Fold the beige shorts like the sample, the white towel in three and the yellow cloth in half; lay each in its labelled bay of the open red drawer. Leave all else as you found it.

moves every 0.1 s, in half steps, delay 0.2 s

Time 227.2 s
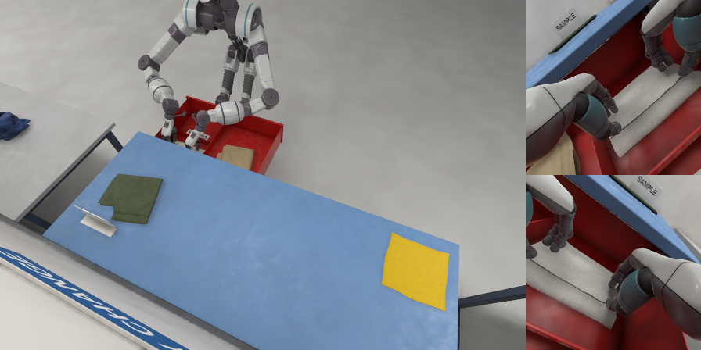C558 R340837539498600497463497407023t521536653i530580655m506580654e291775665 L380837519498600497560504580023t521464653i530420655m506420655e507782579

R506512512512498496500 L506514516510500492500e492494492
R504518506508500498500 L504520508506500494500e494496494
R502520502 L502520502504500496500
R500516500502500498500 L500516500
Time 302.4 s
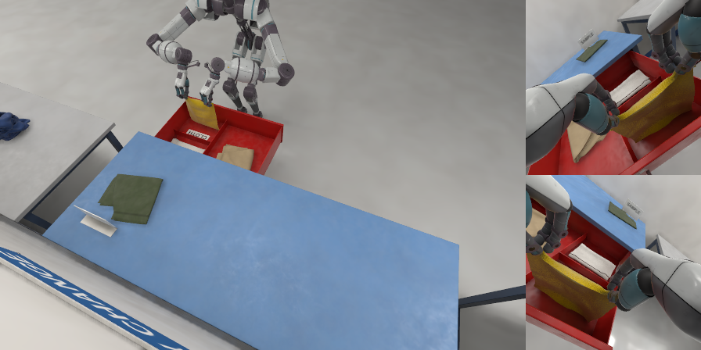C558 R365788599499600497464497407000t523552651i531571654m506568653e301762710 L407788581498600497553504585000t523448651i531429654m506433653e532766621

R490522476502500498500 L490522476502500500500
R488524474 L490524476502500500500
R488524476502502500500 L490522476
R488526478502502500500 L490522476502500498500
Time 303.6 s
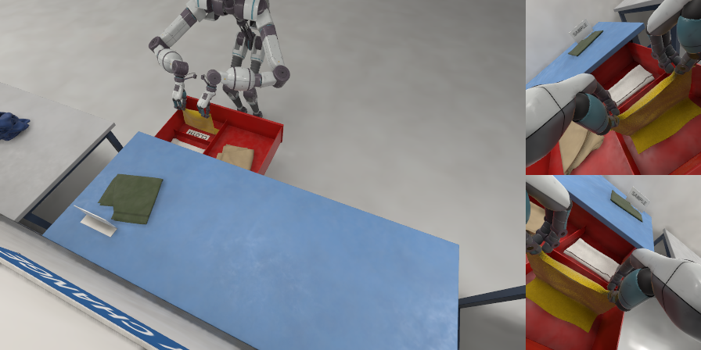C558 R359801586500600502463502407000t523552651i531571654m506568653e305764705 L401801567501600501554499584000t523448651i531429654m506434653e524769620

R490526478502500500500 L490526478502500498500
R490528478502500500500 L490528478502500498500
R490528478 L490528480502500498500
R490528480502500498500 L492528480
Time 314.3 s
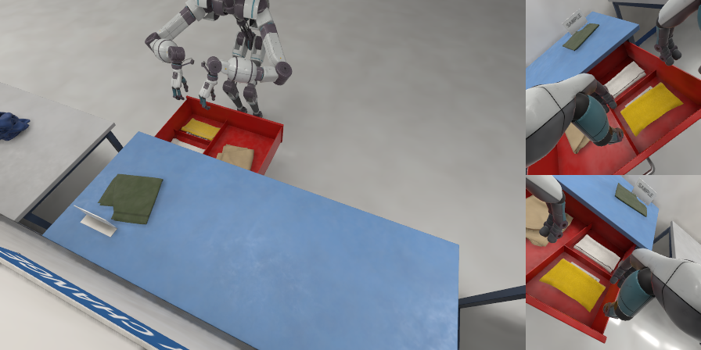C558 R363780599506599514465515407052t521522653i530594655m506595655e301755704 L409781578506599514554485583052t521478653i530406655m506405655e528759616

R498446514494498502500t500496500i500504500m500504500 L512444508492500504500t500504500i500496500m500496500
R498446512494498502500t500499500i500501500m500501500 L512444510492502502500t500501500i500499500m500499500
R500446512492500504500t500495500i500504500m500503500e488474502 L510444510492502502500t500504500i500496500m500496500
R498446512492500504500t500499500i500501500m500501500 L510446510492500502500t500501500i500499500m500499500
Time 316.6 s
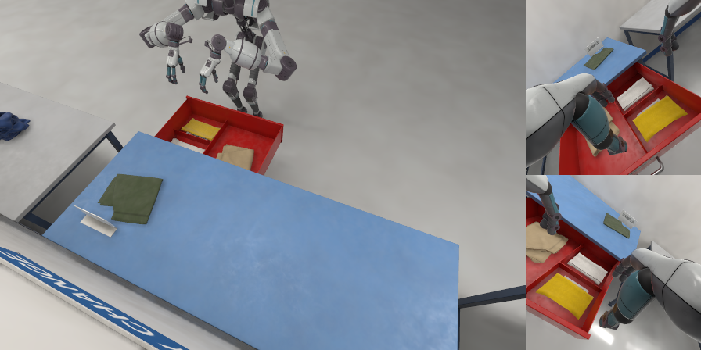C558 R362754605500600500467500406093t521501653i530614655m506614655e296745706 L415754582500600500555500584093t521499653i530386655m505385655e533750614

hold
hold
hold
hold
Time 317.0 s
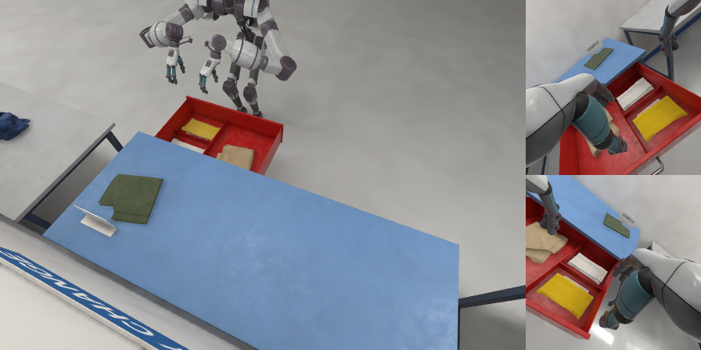C558 R362754605500600500467500406093t521501654i530614655m506614655e296745706 L415754582500600500555500584093t521499653i530386655m505385655e533750614

done
